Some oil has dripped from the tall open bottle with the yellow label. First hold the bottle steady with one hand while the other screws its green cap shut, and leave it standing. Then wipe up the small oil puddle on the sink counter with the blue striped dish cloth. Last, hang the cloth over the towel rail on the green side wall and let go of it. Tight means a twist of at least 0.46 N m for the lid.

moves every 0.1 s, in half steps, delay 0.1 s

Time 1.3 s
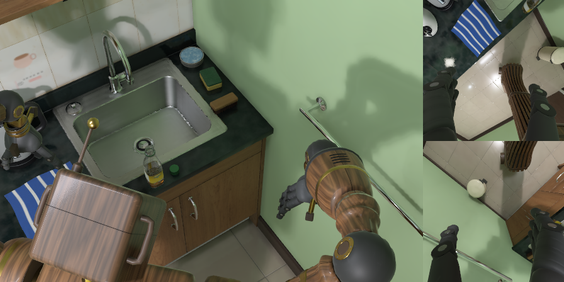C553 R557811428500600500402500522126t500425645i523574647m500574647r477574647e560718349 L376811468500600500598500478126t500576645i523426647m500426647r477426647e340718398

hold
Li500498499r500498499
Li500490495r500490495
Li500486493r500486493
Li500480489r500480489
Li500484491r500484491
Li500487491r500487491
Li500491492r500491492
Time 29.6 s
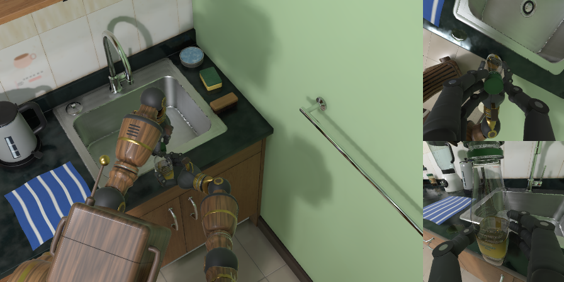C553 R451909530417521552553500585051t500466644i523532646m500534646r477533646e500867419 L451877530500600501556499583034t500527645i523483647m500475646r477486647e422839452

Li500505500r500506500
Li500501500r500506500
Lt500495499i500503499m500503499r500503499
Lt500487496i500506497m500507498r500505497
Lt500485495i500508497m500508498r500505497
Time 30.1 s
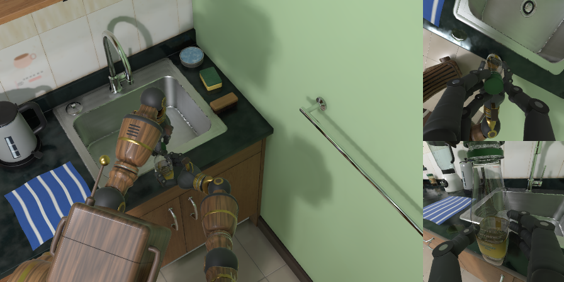C553 R451909530417521552553500585051t500466644i523532646m500534646r477533646e500867419 L451877530500600501556499583035t500527645i523486647m500474647r477493647e422839452

Lt500485495i500508497m500508498r500505497
Lt500483494i500510496m500510497r500505497
Lt500481493i500511496m500512497r500505498
Lr500503499
Lt500481493i500513496m500513497
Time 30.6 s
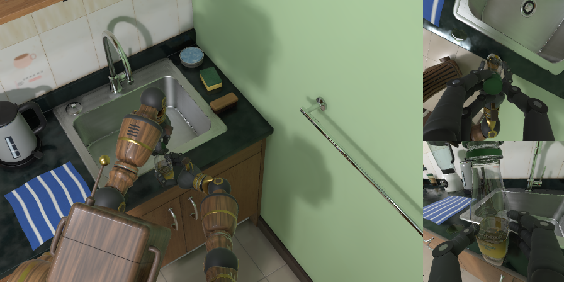C553 R451909530417521552553500585051t500466644i523532646m500534646r477533646e500868419 L451877530500600501556500583031t500523644i523487647m500475646r477499643e422839452

Li500513495m500514496r500500501
hold
hold
hold
L499496497
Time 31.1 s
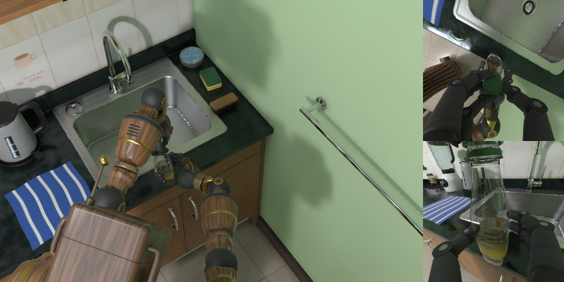C553 R451909530417521552553500585051t500466644i523532646m500534646r477533646e500868419 L451877530500600501556500583030t500523644i523487647m500475647r477500644e422839452

hold
hold
L501498498500526500500
L501500498500556500500
L501500498500580500500
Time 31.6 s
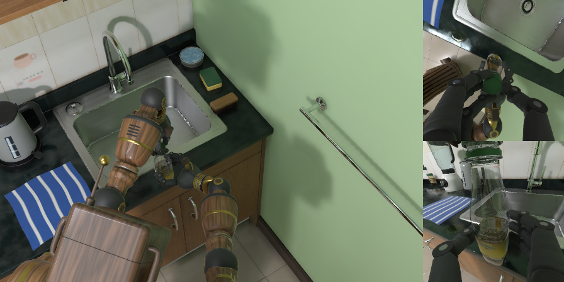C553 R451909530417521552553499584051t500466644i523532646m500534646r477533646e500868419 L451877530500600500563500578030t500523644i523487647m500475647r477500644e422840451

L501500498500594500500
L501500498500598500500t500480492i500513494m500515496r500501499
L501500498500598500500t500476489i500516493m500517494r500504497
L501500498500600500500t500473488i500517492m500519494r500505497
L499500497501600498500r500503498
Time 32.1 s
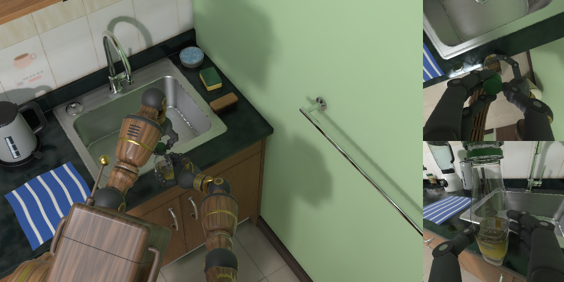C553 R451909530417521552554500584051t500466644i523532646m500534646r477533646e500868419 L451877530500600500600500503030t500523644i523487647m500475647r477501643e422840451

L499498497501600498500r500501500
L499500497500600500500i500518492r500499500
L501500498500598500500
L501500498500598500500
L500498500500600500500
